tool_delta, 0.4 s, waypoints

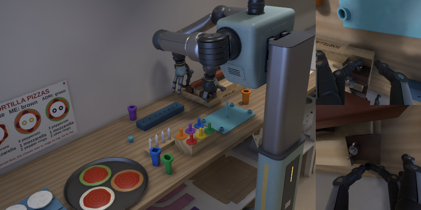R 105 875 1887, 17 98 13, -73 21 -65, 9, tips 0 -15 144, 23 84 143, 0 12 146, -23 84 142. L 230 887 1712, 5 94 33, -72 26 -64, 28, tips 0 23 145, 23 -101 131, 0 -22 146, -23 -102 129. Base. Camera 949, -4 47 88, 100 8 0

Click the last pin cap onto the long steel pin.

R503503504500501500491t500505498i500500500m500493497r500499500 L497500501500500500499t500500500i500498498m500500500r500500500 B500500500
